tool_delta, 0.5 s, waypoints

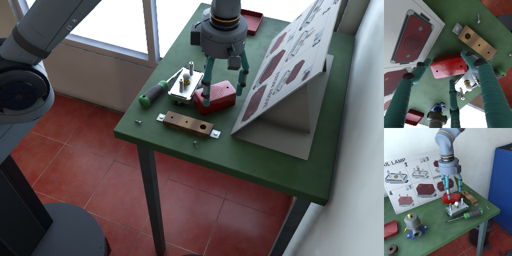R 72 644 662, 0 100 0, -58 -1 -82, 90. Camera 706, 1 77 64, 100 -1 0

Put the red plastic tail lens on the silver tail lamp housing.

R500500526500500500500
